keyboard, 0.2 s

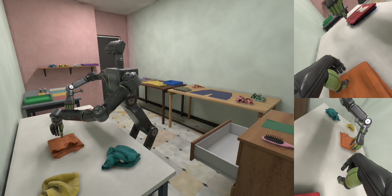R -698 464 1248, -1 100 0, 30 0 -95, 9, tips 15 30 124, 15 64 125, 7 43 74, -10 40 66, -22 39 59. L -654 540 955, 0 100 -1, 67 -1 -74, 29, tips 15 -25 125, 21 -70 126, 4 -68 126, -13 -69 122, -27 -72 109. Base. Camera 1370, -1 27 96, 100 2 0

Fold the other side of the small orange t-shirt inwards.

L> a4 f8 w6 e1 x5 thumb 0 -2 -1 index 0 1 -1 middle 0 0 -1 little 0 2 0
